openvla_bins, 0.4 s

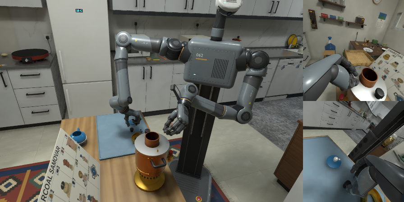R -129 151 1227, -5 88 47, 87 -19 45, 36, tips 16 20 124, 26 73 125, 6 73 125, -13 40 67. L 68 128 826, -70 70 12, -31 -45 84, 5, tips 16 -36 124, 24 -57 124, 6 -57 125, -13 -41 66. Base. Camera 781, 5 -88 -47

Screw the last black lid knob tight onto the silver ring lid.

127 144 131 129 130 128 96 128 128 128 128 128 128 128 128 128 128 128 128 128 129 128 128 128 128 14 128 128 128 128 128 128 128 128 128 128 128 128 128 128 128
